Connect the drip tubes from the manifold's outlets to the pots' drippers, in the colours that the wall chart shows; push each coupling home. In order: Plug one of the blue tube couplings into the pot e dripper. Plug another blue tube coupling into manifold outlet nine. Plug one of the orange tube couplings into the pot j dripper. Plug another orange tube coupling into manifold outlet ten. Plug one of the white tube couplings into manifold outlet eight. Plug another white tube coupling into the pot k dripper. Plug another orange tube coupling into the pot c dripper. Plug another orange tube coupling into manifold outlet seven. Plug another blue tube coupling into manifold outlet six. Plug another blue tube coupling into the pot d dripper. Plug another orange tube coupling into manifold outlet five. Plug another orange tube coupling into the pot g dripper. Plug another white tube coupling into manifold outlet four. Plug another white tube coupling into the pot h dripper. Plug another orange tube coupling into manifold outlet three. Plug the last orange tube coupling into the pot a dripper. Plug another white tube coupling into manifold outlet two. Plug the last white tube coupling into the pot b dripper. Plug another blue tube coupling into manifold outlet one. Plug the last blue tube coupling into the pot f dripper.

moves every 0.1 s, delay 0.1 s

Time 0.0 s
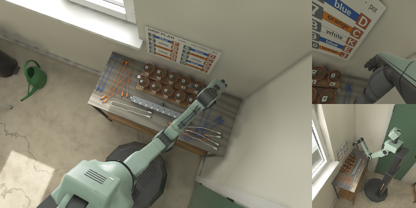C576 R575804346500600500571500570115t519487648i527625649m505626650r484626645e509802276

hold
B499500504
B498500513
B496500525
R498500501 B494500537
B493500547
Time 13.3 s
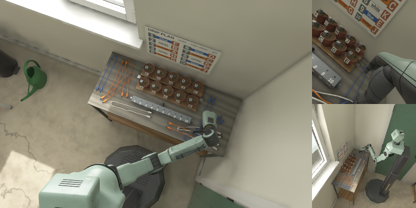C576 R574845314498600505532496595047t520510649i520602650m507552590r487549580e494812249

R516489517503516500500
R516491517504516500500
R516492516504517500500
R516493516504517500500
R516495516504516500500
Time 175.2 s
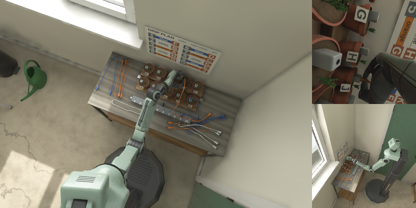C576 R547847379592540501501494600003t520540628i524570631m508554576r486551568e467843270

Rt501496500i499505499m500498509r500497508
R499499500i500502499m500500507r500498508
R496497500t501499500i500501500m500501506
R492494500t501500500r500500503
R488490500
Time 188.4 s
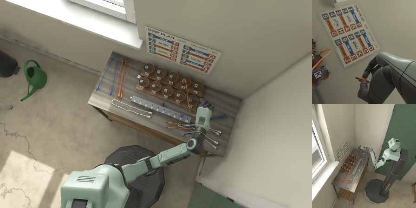C576 R575817327553560559490435575000t522541628i525567631m508554576r486552567e484847243

R492519496498486489500
R492520496498486489500
R491521497497485489500
R491521497498485489500
R491522497498486489500t503509496
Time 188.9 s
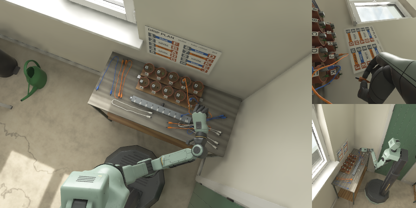C576 R569828325548551572453445569000t522541628i525567631m508554576r486552567e485847240

R491523496498486489500
R490523496498486489500
R490523497498486490500
R489523498498485490500
R489523498498486489500
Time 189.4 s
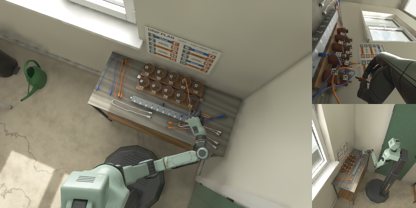C576 R564839324538544581428458556000t523541628i525567631m508554576r486552567e487846240

R489523497499486489500
R488523497499485490500
R488521498498486490500
R489520499498486489500
R489519499499487490500
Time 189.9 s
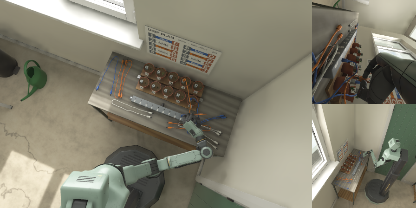C576 R557851323524538589409477534000t523541628i525567631m508554576r486552567e491844241

R490517499499489491500
R493513499499491493500
R495509499499493495500
R497506500499496497500t501508496i500493496
Rt501505498i500496498
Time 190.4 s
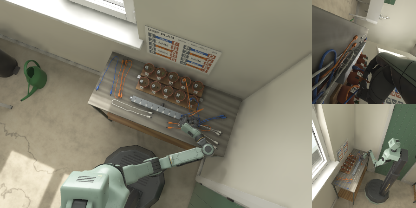C576 R552860322512536593401492515000t523541628i525567631m508554576r486552567e494843243

Rt501504498i500497498
R500499499499500500500
Rt501504499
R500500500
hold
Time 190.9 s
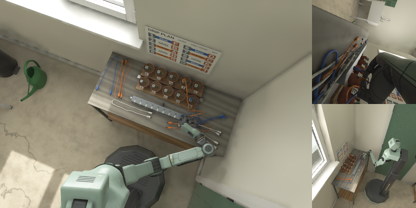C576 R551860322511537592401493514001t523541628i524568631m508554576r486552567e494843243

R500503500501500499500
R500507500501499497500
R500510500501498496500
R500510500501499497500
R500510500501500498500
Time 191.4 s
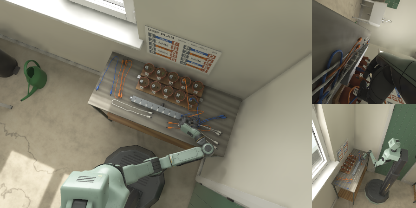C576 R551863323511535593401497513001t523541629i524568631m508554576r486552567e494843243

R500508499
R500505499
hold
hold
Rt500505498i501494498
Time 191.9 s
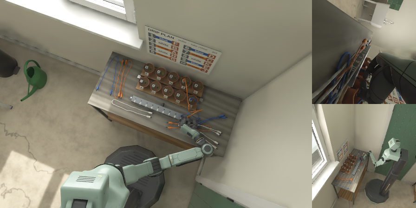C576 R551866322511534593401499513000t523541628i524568631m508554576r486552567e494843243

Rt500506497i501493497
Rt500507497
Rt501513494i503487493m500500501r500500501
Rt502520489i504481488
Rt502516492i503484490m499500500r499500500
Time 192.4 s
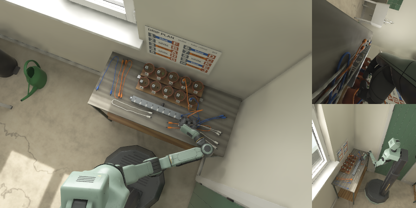C576 R551866322511534593401499513000t523542628i525567631m508554576r486552568e493843243

Rm500500499r500500499
R500501501t502511494i502488493
R500503501t502514493i503486491
R501506501t502516491i503484489
R502510501t502519490i503481488
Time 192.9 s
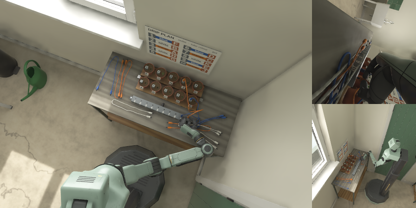C576 R552867322511534593401499512000t523542628i525567631m508554576r486552567e494843243

R503512501t503521488i503479485
R503514501t505522487i503476483
R502514501t506523486
hold
hold
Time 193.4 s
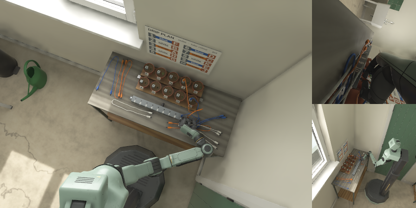C576 R552869322511533594401499512000t518544627i525568631m508554576r486552567e494842243

hold
hold
R501506501
R499503501t506517491i504480488
Rt502506497i501493496
Rt500500499i500501500
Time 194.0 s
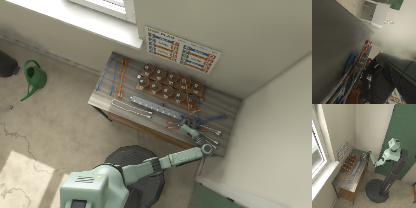C576 R552869322512534593401499513000t518544627i525568632m508554576r486552567e494843243

R500503500
R500503502t500499500i500501500
R499501502i500501500
Rt501497501i500503500
Rt502493502i499508500m500499504r500499504
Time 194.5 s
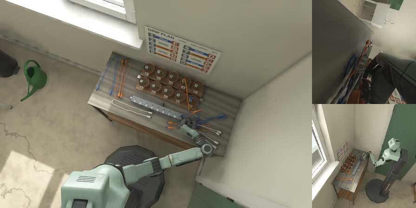C576 R552870322511534593401498513001t517542627i524570632m508554576r486552567e494843243

Rt504492502i499506499m500499507r500499506
Rt505493501m500500507r500499506
R501500499t504497500i500501499m500500507r500499507
R500497496t502498500i500502500m499500507r500499506
R499495492t500501500r500498505
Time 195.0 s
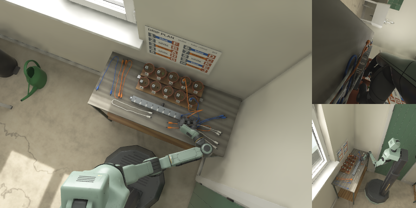C576 R551870322511534593401498513012t522533628i524576631m508553584r487550574e493843243

R499491487
R499488485m500500501
R498489486
R499491489
R499495494m500500501
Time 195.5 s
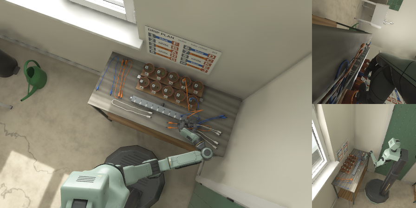C576 R551865315512534593401499513012t522534628i524578631m508553589r487548579e491844240

hold
hold
hold
R501502506500501500500t500503500i500497500
R501504511500502500500t500503499i500496498m500500499
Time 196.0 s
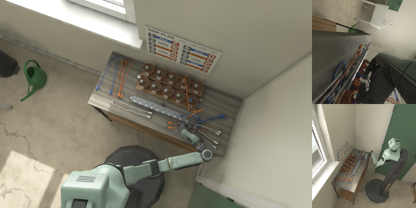C576 R551864314512534593401499513012t522534628i524578631m508553590r487548579e491844240

R501505513500502500500t500501500i500499500m500499500
R501505513500502500500i500498500m500499500
R502504513500503500500t501504498i501495498m500500498r500501498
R502504512t500501500i500499500m500501500r500500501
R500503507500501500500t500500501i500501501r500500501
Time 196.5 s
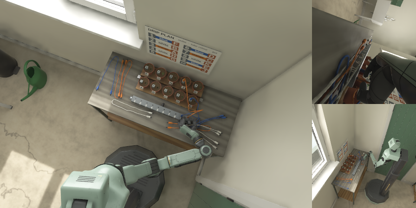C576 R552867322515534593401498517005t522538627i524573629m508552588r487549578e491844242

hold
Ri500502501m500500501
Rt500501500i500499500
Rt500504500i500495500
Rt500505500
Ri501495500
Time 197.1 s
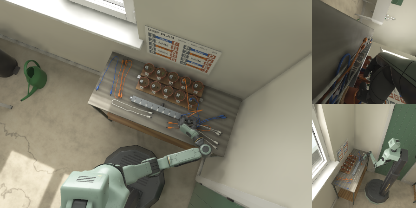C576 R552867323516534593402498517004t522539629i524572631m508553590r487548580e491844242

Rt500499500i501495500
Rt501502498i501496498
Rt501512493i502488492m500500497r500500497
Rt503522488i504481487m500500496r500500496
Rt503523486i504480486
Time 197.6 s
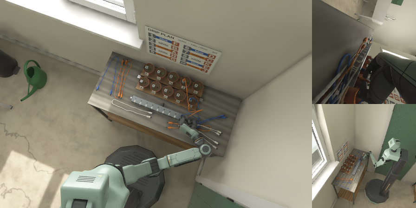C576 R552867323516534593402498518000t522542627i525568629m508553588r487548578e491844242

Rt504523487i505478487m500500496r500500496
Rt503523487m500500496
R501504500m500500496r500500497
R502507500m500500496r500501497
R502508499
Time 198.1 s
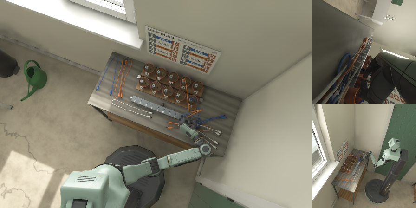C576 R552867323516534593402498517000t522543627i525567630m508553582r487548573e491844242

R503509499t505523487i505478486m500500496r500501497
R504509501
R504509503t505522487i505478485m500501497r500501497
R503509502
R503507500
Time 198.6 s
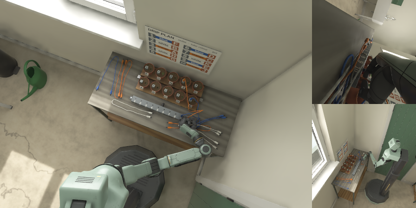C576 R552869323516534593402498517000t521544627i525568630m508553577r487550569e492844242

R502509500r500501499
R502510501
hold
hold
R500505501
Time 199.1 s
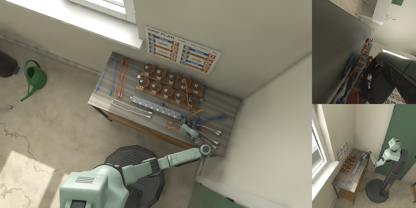C576 R552870323516534593402498518000t519544627i525568630m508554576r486551567e492844242

R499502501t505517491i504482490
R499502501t501506497i501493497
Rt499500500i500500501
Ri500501500
Rt500500499
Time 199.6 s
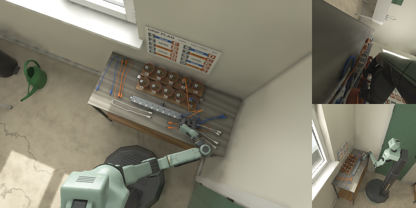C576 R552869322516534593402498518001t519542627i524569631m508554576r486551567e491844242

R499502502t501500499i500501499
Rt501498499i500502499
Rt502495500i499506500m500499504r500499503
Rt503495502i499508501m500499508r500497507
Rt504496502i499508502m500498509r500498509
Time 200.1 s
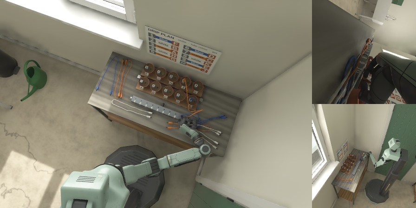C576 R552870323516534593402498518005t520538627i524572629m508553578r487551569e491844242

R500499500t502498502i499509502m500500507r500498507
R499497497t501498500i499509501m500500505r500500505
R499495493t500499500i499506501r500500503
R498492488i499500500m500500502r500500502
R498488485i500496500
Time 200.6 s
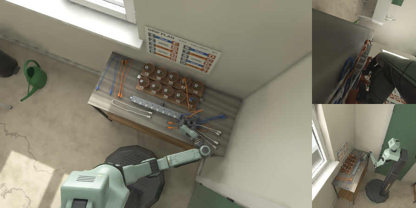C576 R551868320516534593402498518014t522534628i523583631m508552589r487548579e490845241

R498488486m500500501
R498491489
R498495495
hold
R500500500
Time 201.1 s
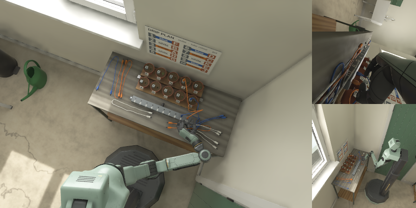C576 R550864315516534593402498518012t522534628i523579631m508552589r487548579e488845239

hold
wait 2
R503496497499503502500
R507490494497505504500
R510486491496508506500
R512483490495510508500
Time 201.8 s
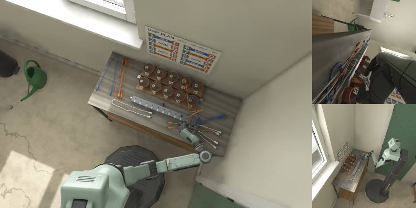C576 R553861313520538591403495523012t522534628i523579631m508552589r487548579e488845239

R514483490495511510500
R517483490495512510500
R518484491494513510500
R518485493494513510500
R518487494494513510500
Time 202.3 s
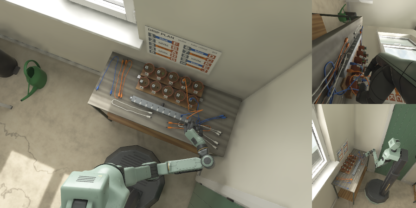C576 R562852307531552580413481546012t522534628i523579631m508552589r487548579e490845237

R518489495494513511500
R518490496494513511500
R518491497494513510500
R518493498494514509500
R518494498494514510500
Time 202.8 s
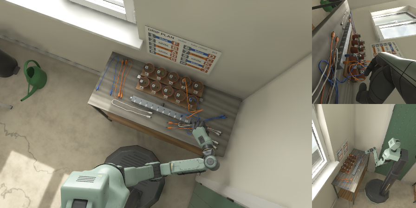C576 R572847304536568564433472568012t522534628i523579631m508552589r487548579e495843237

R517495498495513510500
R518496499495513509500
R517498499494514510500
R517498498494514510500
R516499498494514509500
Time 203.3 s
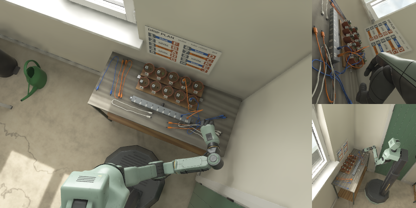C576 R582846302536581546459469586012t522534628i523579631m508552589r487548579e500840238

R516499499495514509500
R516500499495514509500
R516502499494514510500
R515504499495514510500
R515505499495514509500
